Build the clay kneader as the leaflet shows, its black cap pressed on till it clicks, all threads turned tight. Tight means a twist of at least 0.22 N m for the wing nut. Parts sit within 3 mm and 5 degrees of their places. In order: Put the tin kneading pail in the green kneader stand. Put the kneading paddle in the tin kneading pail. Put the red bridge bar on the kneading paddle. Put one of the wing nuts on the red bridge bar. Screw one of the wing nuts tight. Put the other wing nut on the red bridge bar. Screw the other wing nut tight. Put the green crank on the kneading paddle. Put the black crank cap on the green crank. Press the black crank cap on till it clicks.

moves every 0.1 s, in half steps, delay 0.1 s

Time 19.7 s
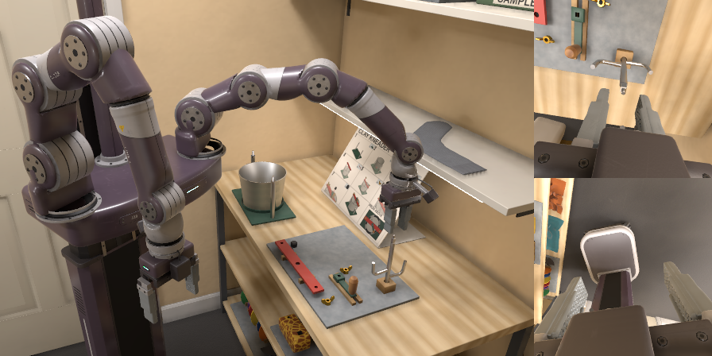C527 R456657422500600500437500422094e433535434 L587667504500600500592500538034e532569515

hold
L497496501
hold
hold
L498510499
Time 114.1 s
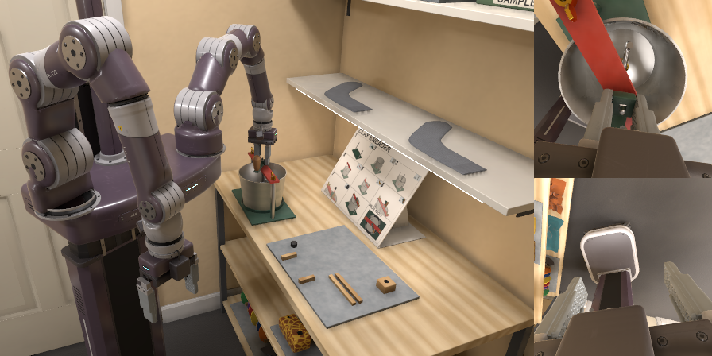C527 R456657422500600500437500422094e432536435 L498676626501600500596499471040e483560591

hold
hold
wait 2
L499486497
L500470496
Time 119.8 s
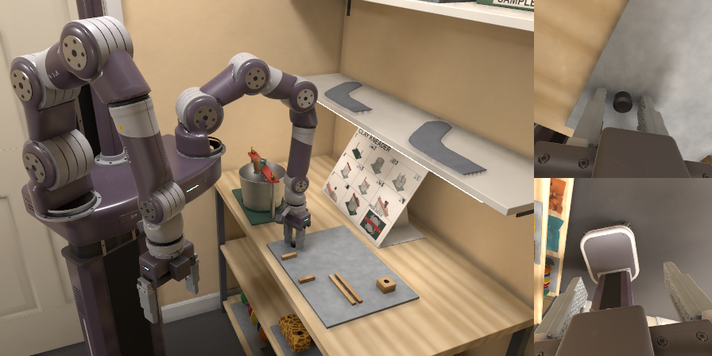C527 R456657422500600500437500422094e433536435 L524716556500600500568499427040e522589556

hold
hold
hold
L496492500
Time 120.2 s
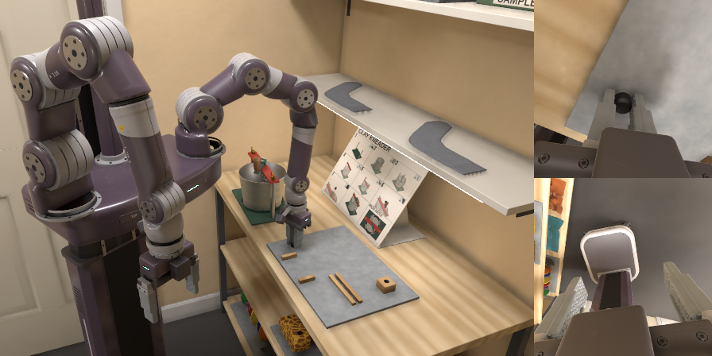C527 R456657422500600500437500422094e433536435 L525716556500600500568500427021e522589556

L495480502
L494462510500502500500
L491442525500506500500
L486428538500510500500
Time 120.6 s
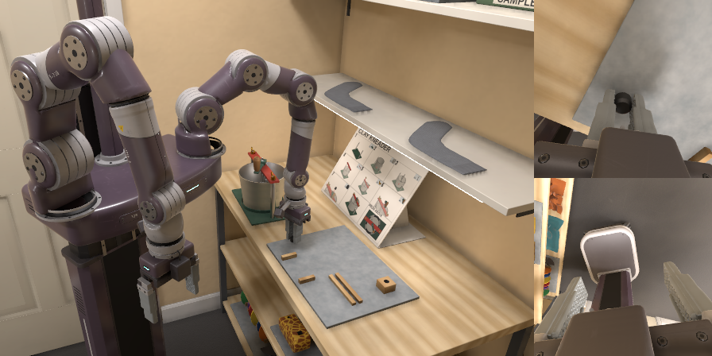C527 R456657422500600500437500422094e433536435 L524709558501600500567499426021e520581558

L481418549502512501500
L480414555502514501500e446422522
L481414554499514502500e440426517
Re499500502 L481412554499512502500e443426516
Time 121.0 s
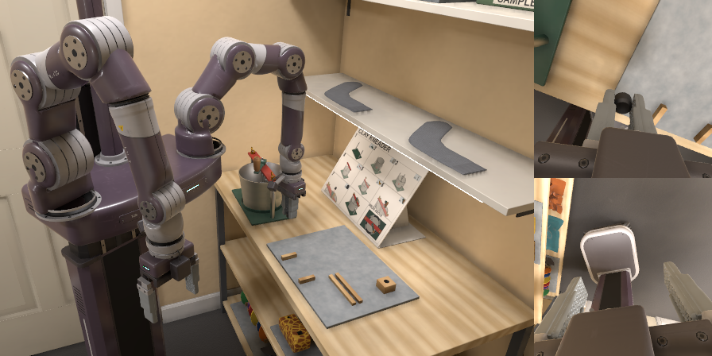C527 R456657422500600500437500422094e433536435 L520690570501600500559500419021e509564563

L481414554500512500500
L482418552499514502500
L484424548499512502500
L482438552501512503500
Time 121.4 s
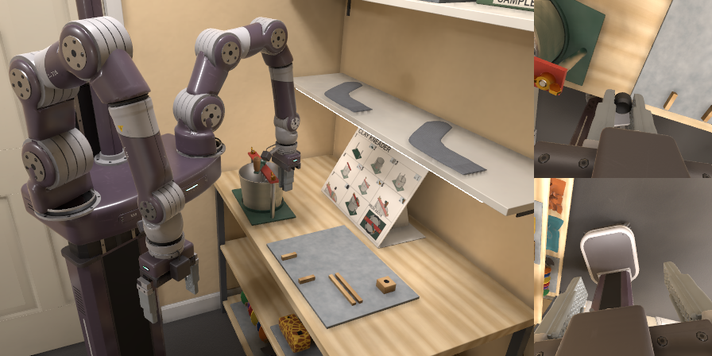C527 R456657422500600500437500422094e433536435 L517672582501600499551499414021e498549566

L478460559501514503500
L475476573500518500500
L471484587500522500500
L468488597502524501500
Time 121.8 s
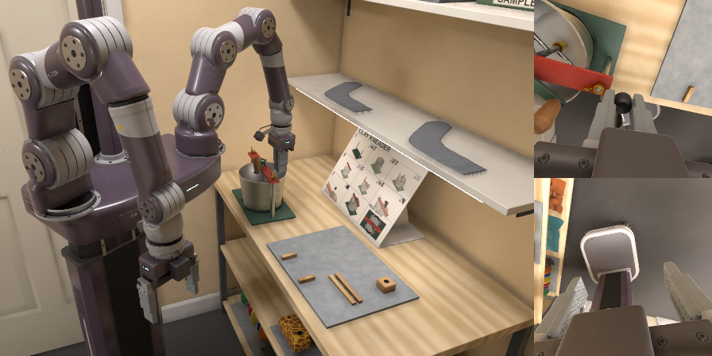C527 R456657422500600500437500422094e433536435 L512666598501600499539499408021e491547572

L467490599502524501500
L469490592502522501500
L471488585502520501500
L476494571502518501500
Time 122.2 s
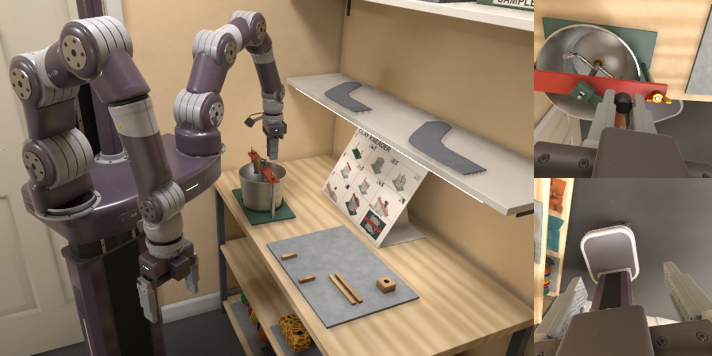C527 R456657422500600500437500422094e433536435 L505664618500600499523499403021e485551582

L483504555503514499500
L488510534503508499500
L494514515502504501500
L499512502
